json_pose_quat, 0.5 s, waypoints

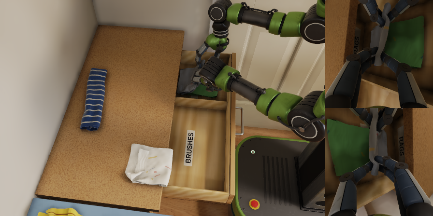R 461 -267 728, 52 38 -77, 83 -1 56, 0, tips 0 -15 144, 12 -1 145, -12 0 145. L 460 -176 728, 47 -53 -71, -83 0 -55, 0, tips 0 7 147, 12 -7 148, -12 -6 147. Base. Camera 464 633 1697, 10 -56 -82, -99 -14 -3
{"right": {"position": [0.461, -0.267, 0.728], "rotation": [0.073, 0.626, 0.701, 0.333], "gripper": 0.000, "thumb": [0.000, -0.015, 0.144], "index": [0.012, -0.001, 0.145], "middle": [-0.012, 0.000, 0.145]}, "left": {"position": [0.460, -0.176, 0.728], "rotation": [0.009, -0.592, 0.709, -0.383], "gripper": 0.000, "thumb": [0.000, 0.007, 0.147], "index": [0.012, -0.007, 0.148], "middle": [-0.012, -0.006, 0.147]}, "base": [0.000, 0.000, 0.000]}

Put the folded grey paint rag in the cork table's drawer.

{"right": {"position": [0.432, -0.268, 0.705], "rotation": [0.011, 0.654, 0.705, 0.275], "thumb": [0.000, 0.002, 0.136], "index": [0.012, -0.014, 0.138], "middle": [-0.012, -0.013, 0.138]}, "left": {"position": [0.432, -0.176, 0.706], "rotation": [-0.050, -0.623, 0.708, -0.329], "thumb": [0.000, -0.017, 0.133], "index": [0.012, 0.012, 0.138], "middle": [-0.012, 0.012, 0.138]}}
